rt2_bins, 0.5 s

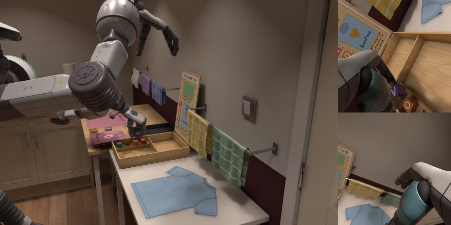R 726 4 1416, 0 0 -100, 100 0 0, 119, tips 21 -14 152, 30 130 154, 6 130 155. L 640 383 909, 4 35 -94, -98 20 3, 13, tips 21 -34 153, 24 -79 155, 9 -56 78. Base. Camera 626 -1180 1543, 12 94 -31, 99 -13 -1

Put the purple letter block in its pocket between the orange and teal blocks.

0 128 128 128 128 128 128 0 128 128 128 128 128 128 128 128 128 92 133 128 127 129 190 255 128 128 128 128 128 128 128 128 128 128 128 128
